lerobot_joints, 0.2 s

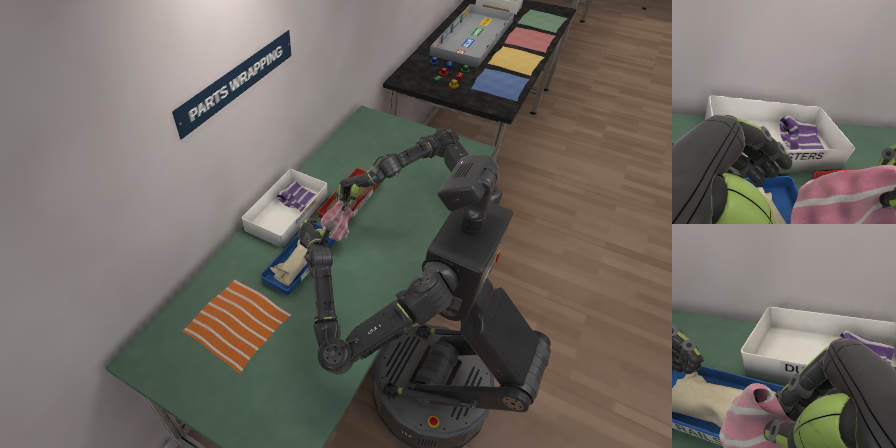R joints 91 46 -81 121 59 -57 97, 483 -26 195, 5 61 -79, 100 -1 6, 0, tips 15 37 125, 21 52 126, 4 53 127, -13 47 122, -28 49 109. L joints 53 58 -46 120 70 -41 74, 490 98 194, 5 -85 -53, -100 0 -9, 51, tips 15 -14 124, 21 -79 126, 4 -80 126, -12 -80 122, -27 -82 109. Torso joints 347. Base. Camera -160 1021 1407, 37 -58 -73, -85 -53 -1
{"right_j1.pos": 90.9, "right_j2.pos": 45.7, "right_j3.pos": -80.8, "right_j4.pos": 120.9, "right_j5.pos": 58.9, "right_j6.pos": -57.3, "right_j7.pos": 96.8, "right_grip.pos": 0, "right_thumb_x.pos": 15.2, "right_thumb_y.pos": 37.2, "right_thumb_z.pos": 125.5, "right_index_x.pos": 21.5, "right_index_y.pos": 52.3, "right_index_z.pos": 126.3, "right_middle_x.pos": 4.1, "right_middle_y.pos": 52.5, "right_middle_z.pos": 126.6, "right_ring_x.pos": -12.7, "right_ring_y.pos": 46.9, "right_ring_z.pos": 121.8, "right_little_x.pos": -27.9, "right_little_y.pos": 48.7, "right_little_z.pos": 109.3, "left_j1.pos": 52.8, "left_j2.pos": 57.8, "left_j3.pos": -46.0, "left_j4.pos": 120.0, "left_j5.pos": 69.7, "left_j6.pos": -40.9, "left_j7.pos": 74.1, "left_grip.pos": 53, "left_thumb_x.pos": 15.2, "left_thumb_y.pos": -13.9, "left_thumb_z.pos": 124.4, "left_index_x.pos": 21.0, "left_index_y.pos": -79.2, "left_index_z.pos": 125.6, "left_middle_x.pos": 3.7, "left_middle_y.pos": -79.7, "left_middle_z.pos": 125.6, "left_ring_x.pos": -12.1, "left_ring_y.pos": -79.6, "left_ring_z.pos": 121.6, "left_little_x.pos": -27.1, "left_little_y.pos": -81.8, "left_little_z.pos": 109.3, "t1.pos": 346.6, "forward.pos": 0.0, "left.pos": 0.0, "turn_left.pos": 0.0}

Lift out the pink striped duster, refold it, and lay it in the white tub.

{"right_j1.pos": 90.0, "right_j2.pos": 46.8, "right_j3.pos": -80.3, "right_j4.pos": 120.3, "right_j5.pos": 60.4, "right_j6.pos": -54.2, "right_j7.pos": 94.7, "right_grip.pos": 0, "right_thumb_x.pos": 17.2, "right_thumb_y.pos": 59.5, "right_thumb_z.pos": 116.9, "right_index_x.pos": 19.8, "right_index_y.pos": 38.3, "right_index_z.pos": 120.8, "right_middle_x.pos": 4.6, "right_middle_y.pos": 45.1, "right_middle_z.pos": 122.9, "right_ring_x.pos": -12.6, "right_ring_y.pos": 47.1, "right_ring_z.pos": 121.8, "right_little_x.pos": -27.8, "right_little_y.pos": 49.4, "right_little_z.pos": 109.3, "left_j1.pos": 52.8, "left_j2.pos": 57.7, "left_j3.pos": -46.0, "left_j4.pos": 120.0, "left_j5.pos": 69.5, "left_j6.pos": -41.0, "left_j7.pos": 74.2, "left_grip.pos": 53, "left_thumb_x.pos": 15.2, "left_thumb_y.pos": -14.0, "left_thumb_z.pos": 124.4, "left_index_x.pos": 21.0, "left_index_y.pos": -79.2, "left_index_z.pos": 125.6, "left_middle_x.pos": 3.7, "left_middle_y.pos": -80.0, "left_middle_z.pos": 124.8, "left_ring_x.pos": -12.1, "left_ring_y.pos": -79.7, "left_ring_z.pos": 121.5, "left_little_x.pos": -27.1, "left_little_y.pos": -82.0, "left_little_z.pos": 109.3, "t1.pos": 346.6, "forward.pos": 0.0, "left.pos": 0.1, "turn_left.pos": 0.0}
